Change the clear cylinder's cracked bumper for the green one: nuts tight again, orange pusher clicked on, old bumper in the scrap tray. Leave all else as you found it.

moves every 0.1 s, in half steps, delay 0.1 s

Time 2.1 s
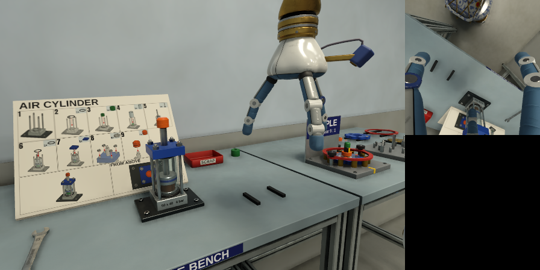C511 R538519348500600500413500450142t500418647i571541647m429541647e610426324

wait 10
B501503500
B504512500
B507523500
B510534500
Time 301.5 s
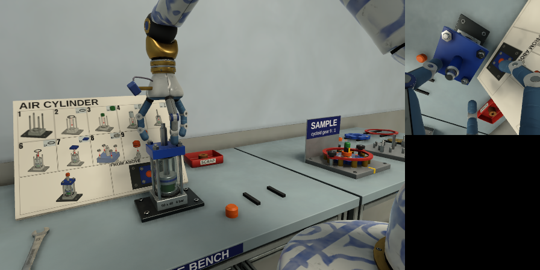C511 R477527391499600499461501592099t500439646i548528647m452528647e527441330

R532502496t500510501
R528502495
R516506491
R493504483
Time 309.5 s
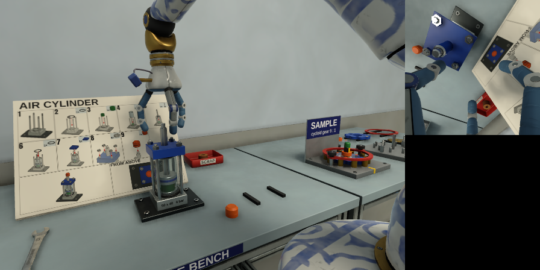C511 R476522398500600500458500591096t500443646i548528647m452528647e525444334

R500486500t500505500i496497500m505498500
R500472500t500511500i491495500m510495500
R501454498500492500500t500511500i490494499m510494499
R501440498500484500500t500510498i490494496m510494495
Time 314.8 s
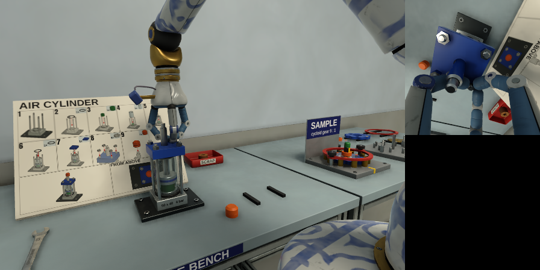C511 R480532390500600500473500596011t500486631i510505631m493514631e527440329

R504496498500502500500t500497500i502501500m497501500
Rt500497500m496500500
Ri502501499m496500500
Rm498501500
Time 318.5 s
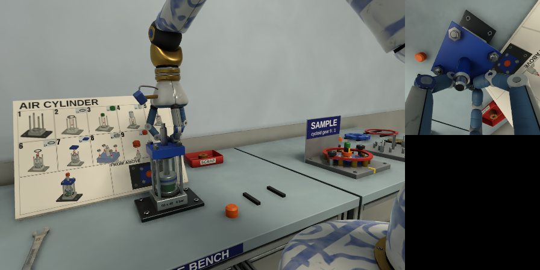C511 R480532389499600500457499590011t500487631i512503631m492514632e527440329

Rt500509494i486498491m510482488
Rt500503498i496498497m504494497
R503500500t500499500i501499500m500501500
Ri502499500m499501500
R503498500t500498500i503500500m498501500
Rt500497500i503500500m497501500
Rt500497500i503501500m497501500
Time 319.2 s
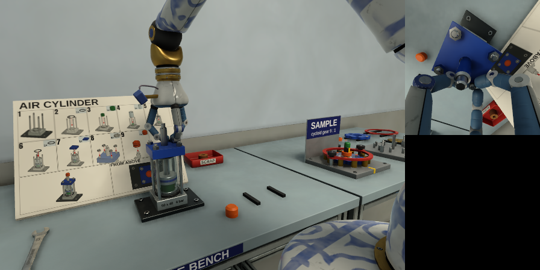C511 R480531389500600500457500590015t500485631i513505631m491515632e527440329

hold
Rm498501500
R500500500500496500500t500499501i501502501m497497500
R500500500500468500500i501503501m496495500
R500500500500438500500t500499501
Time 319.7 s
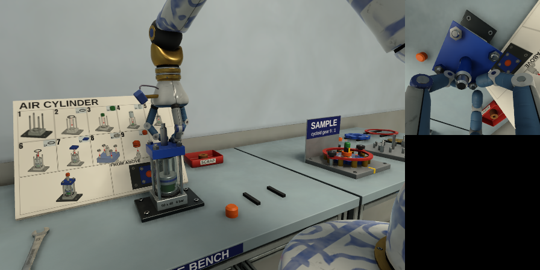C511 R480531389500600500457500590020t500483631i516506631m488516632e527440329

R500500500500424500500t500499501m498497500
R500500500500424500500i500501501
R500502500500438500500t500498501
R500504500500456500500
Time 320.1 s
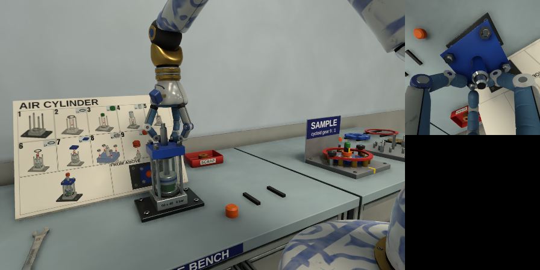C511 R480531389500600500416500554021t500482632i516509632m484511633e530440332

R500504500500478500500
hold
Ri501500501
hold
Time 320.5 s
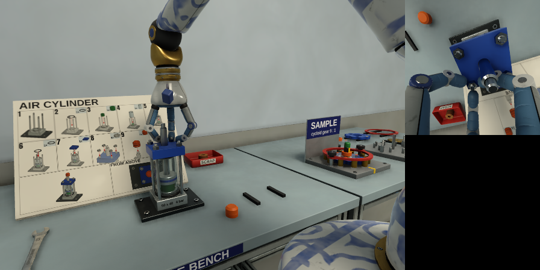C511 R480532389500600500409500541021t500481632i515509632m484510633e530440332

Rt500502501i499499501m502498500
Rt500504501i497498501m504497500
Rm504497500
Rt500504500i496498500m504497500
Rt500504500i496498500m500499499
Ri500500501
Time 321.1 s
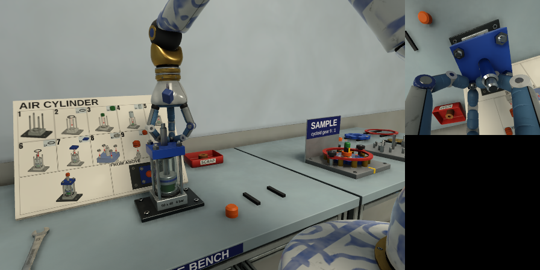C511 R480531389500600500409500541014t500486632i513507632m487509633e530440332

Rt500501499i497498498m505497496
Rt500505496i491494493m513492492
Rt500510492i484490487m519489485
Rt500512492i482491486m520488484
R501504498500504500500
R501504498500520500500
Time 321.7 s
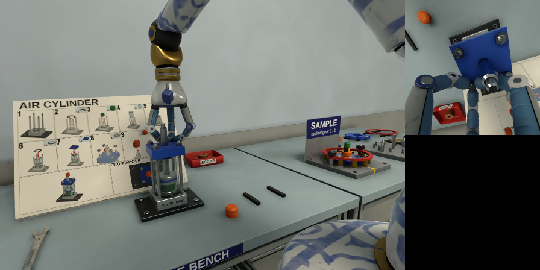C511 R480532389500600500409500541011t500487631i511506632m487508633e530440332

R501504498498540499500t500512491
R501504498498558499500i482491485
R500504497498568499500
R500504497500562500500i480493485m518485483
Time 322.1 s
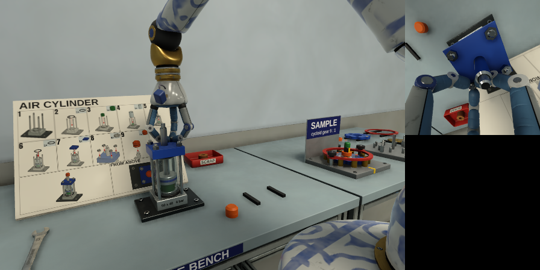C511 R480531390500600500421500561012t500487632i513505632m488511633e529440331

R501504498500548500500m516482484
R501504498500530500500
Ri480496485m514479484
hold
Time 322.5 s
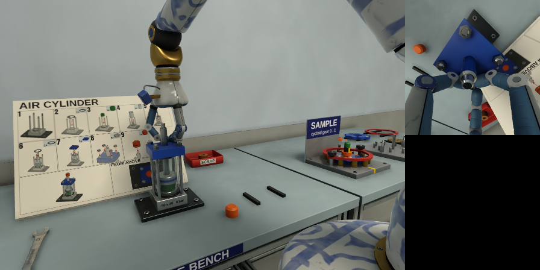C511 R480532389500600500445500584012t500487632i513503632m491514633e528440330

Ri480497485m513478484
Rt500510493i484497489m513484487
R501502498t500503498i494499497m504494497
Rt500499500i501500500m499500500
R501500498t500498500m499501500
Rt500498500i502501500m498501500
Rt500497500i502501500m497501500
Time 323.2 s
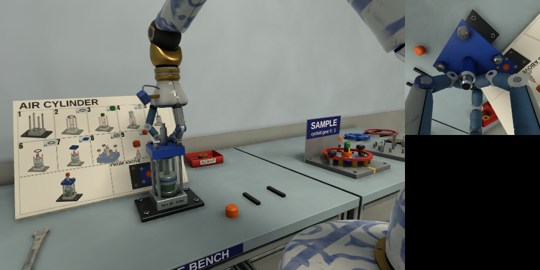C511 R480531389500600500446500584014t500486632i513504632m491514633e528440330

Rt500496500i504502500m496501500
Rt500497500
Ri502501500
R500498500500496500500
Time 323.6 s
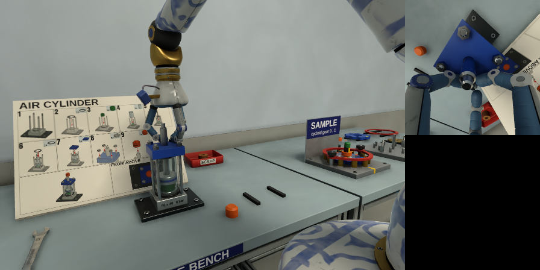C511 R480532389500600500447500585020t500482632i516505632m487515633e528440330

R500498500500474500500
R500500500500452500500i500501501m499498500
R502500501500442500500t500500501i500502501m498496500
R500500500500440500500t500499501i500503501m498496500e502500504
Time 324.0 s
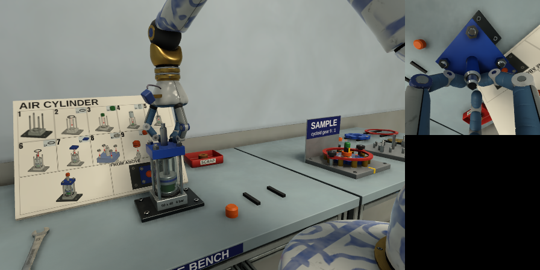C511 R480531389500600500433500574021t500482632i517506632m486515633e529440330

R500502500500448500500
R500504500500460500500
R500504500500478500500
R502504501
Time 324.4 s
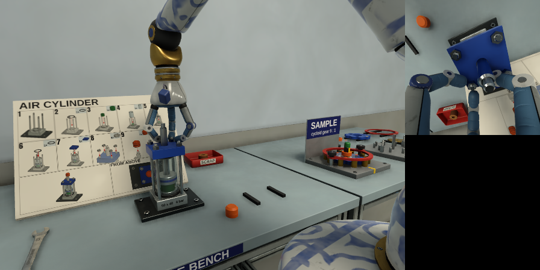C511 R480531389500600500410500544021t500482632i516509632m484512633e530440331

hold
hold
R500492500i502500501
R500480500t500499501
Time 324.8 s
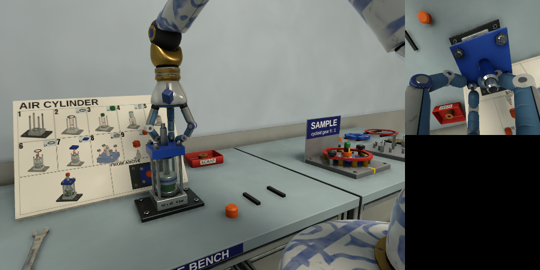C511 R480531389500600500409500541022t500481632i516509632m484511633e530440331

R500474500500504500500i501500501m500499500
R501474498500508500500
R500474500500516500500i499501500m499498500
R500468500500524500500
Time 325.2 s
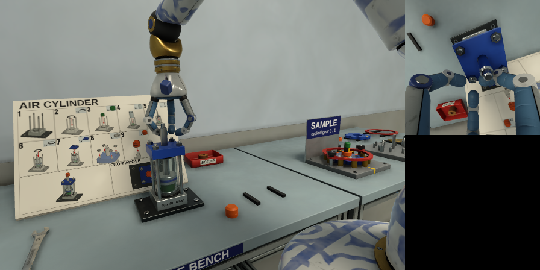C511 R480526389500600500410500544022t500481633i517509633m484511633e531439331

R500462500500532500500
R500458497500536500500
R497462493498536499500
R496470488498536499500
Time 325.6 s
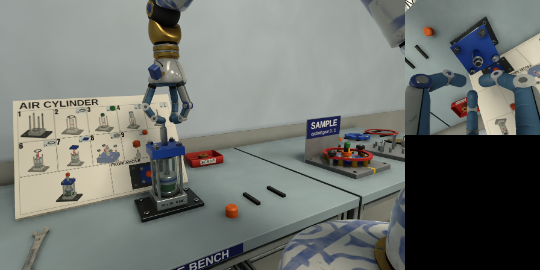C511 R480518389500600500423500564022t500481633i517510633m483509633e532437329

R492478480500536500500
R491484471500536500500
R488492465500536500500
R486498461500536500500
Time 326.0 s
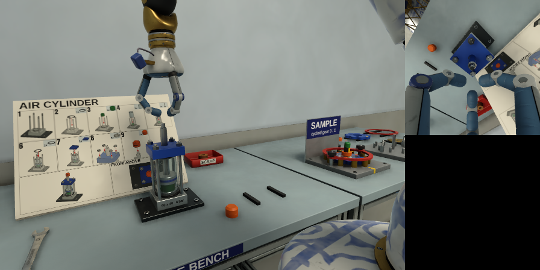C511 R478514384500600500443500582022t500481633i517510633m483509633e532436325

R485500458500536500500
R487500459500536500500
R488506465498536499500
R489514470497536500500
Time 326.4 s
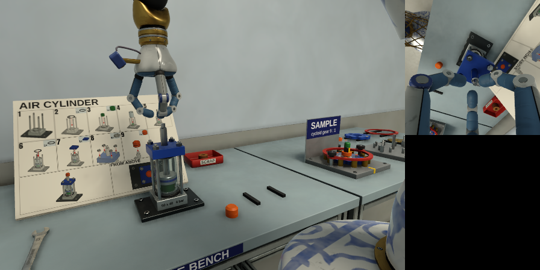C511 R475514376500600501466500594022t500481633i517510633m483509633e533434321

R492522477499536502500
R494528484500536500500
R496534492500536500500
R498540499500536500500
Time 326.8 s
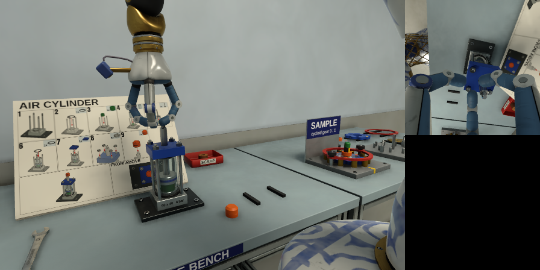C511 R473519371500600500492500600022t500481633i517510633m483509633e532434318

R500538500500530500500
R501532498500524500500
R500526500500516500500
R502524501500510500500
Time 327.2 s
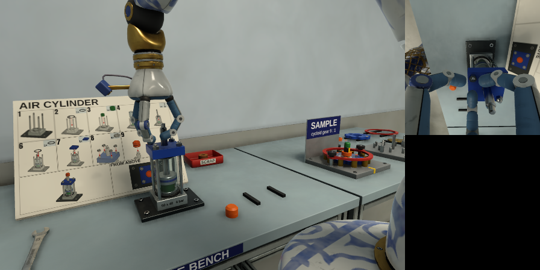C511 R473528371500600500514500599022t500481633i517510633m483509633e528436319

R502524501
R500522500
R500514500
hold
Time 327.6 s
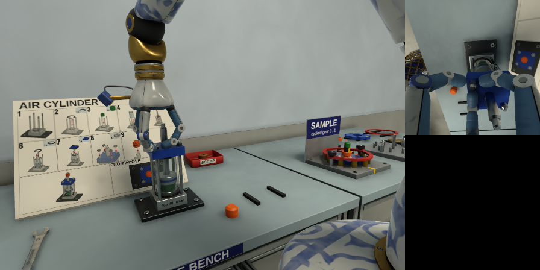C511 R473531371500600500516500599022t500481633i516510632m484509632e527437319

hold
Rt500503500i498499501m502499501
Rt500505500i496498501m504498501
Rt500501500
Rt500500499i496497500m504498500
Ri496497501m504498501
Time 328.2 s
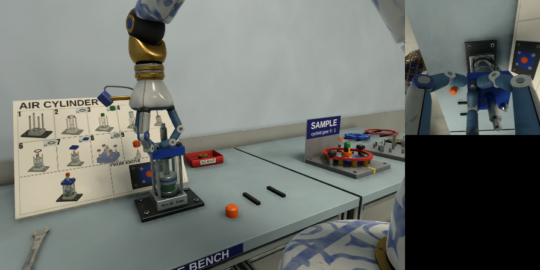C511 R473531371500600500516500599016t500482634i513508632m487507632e527437319

Ri499499500
Rt500505498i497499498m503499498
Rt500510494i490495492m509495492
Rt500515490i484491486m515491486
Rt500515490i483490486m516490486
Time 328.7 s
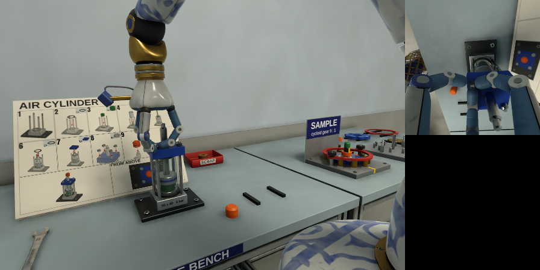C511 R473532371500600500516500599012t500482633i511507631m489506631e527437319

R500502500500502500500
R500502500500516500500
R500502500500534500500
R500502500500552500500
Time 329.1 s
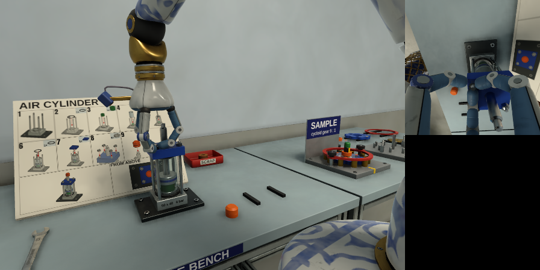C511 R474532371500600500520500598012t500482633i511507631m490506631e527437319

R500502500500564500500
R500502500500562500500e486504485
R500504500500554500500
R500504500501540498500
